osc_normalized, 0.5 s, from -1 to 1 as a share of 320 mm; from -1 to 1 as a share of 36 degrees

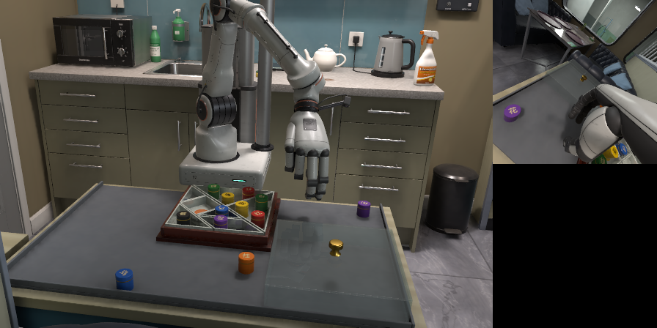R 509 352 877, 0 -1 -100, 99 14 0, 42, tips 21 35 176, 34 98 178, 9 98 178, -14 57 93, -30 56 84. Base. Camera 1637 336 1363, -93 -13 -36, -15 99 2

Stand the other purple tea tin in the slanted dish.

[-0.122, 0.387, -0.061, 0.000, 0.000, 0.000, 0.39, 0.000, 0.000, 0.000, 0.000, 0.000, 0.000, 0.000, 0.000, 0.000, 0.000, 0.000, 0.000, 0.000, 0.000, 0.000, 0.000, 0.000, 0.000]
